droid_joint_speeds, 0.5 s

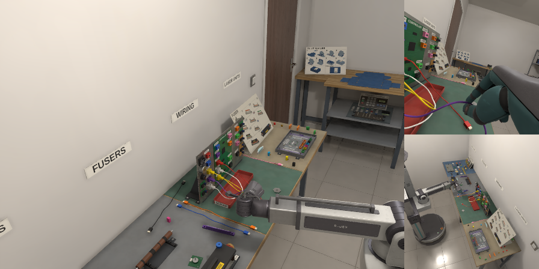R joints -5 89 84 -72 -95 119, 637 -157 998, 26 -59 -76, -36 -79 50, 0, tips 15 41 123, 17 56 121, 6 36 82, -8 30 75, -18 32 67. Torso joints 601. Base. Camera 373 1015 1964, 34 -81 -47, -93 -35 -6

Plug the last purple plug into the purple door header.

[-0.07, -0.07, -0.005, 0.01, -0.09, 0.11, 1.00, 0.000, 0.000, 0.000, 0.000, 0.000, 0.000, 0.000, 0.001, 0.003, -0.002, 0.000, 0.001, -0.001, -0.001, 0.003, 0.000, 0.000, 0.000, 0.000]
